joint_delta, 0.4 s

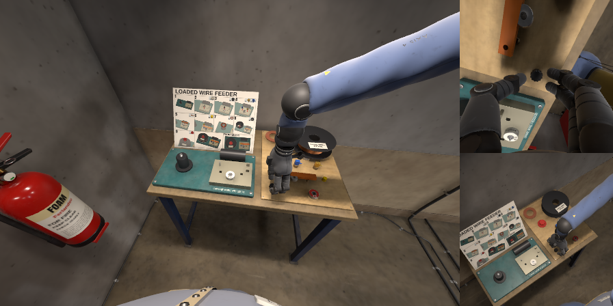R joints 119 28 -126 131 -58 6 -9, 557 -108 46, 0 0 -100, -96 -27 0, 38, tips 0 -31 177, 15 29 178, -15 30 178. Torso joints 606. Camera 136 8 614, 70 11 -71, 15 -99 0

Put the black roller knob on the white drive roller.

R478496494495504476497501i500499500m500499500
